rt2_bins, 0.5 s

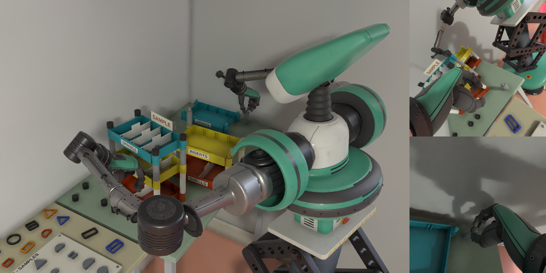R 612 -405 76, -1 -9 -100, -12 -99 9, 18, tips 15 31 124, 23 63 125, 6 64 125, -10 40 66, -21 39 60. L 381 381 195, 0 -10 -99, 12 99 -10, 24, tips 15 -27 124, 24 -66 126, 6 -67 125, -10 -41 66, -22 -39 59. Base. Camera -424 909 978, 59 -60 -53, -70 -72 3

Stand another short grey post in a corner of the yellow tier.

0 128 128 127 128 128 128 250 128 134 128 128 122 128 128 123 128 128 128 128 128 128 128 128 128 128 128 128 128 191 128 128 128 128 128 128 128 128 128 128 128 128 128 128 128 128 128 128
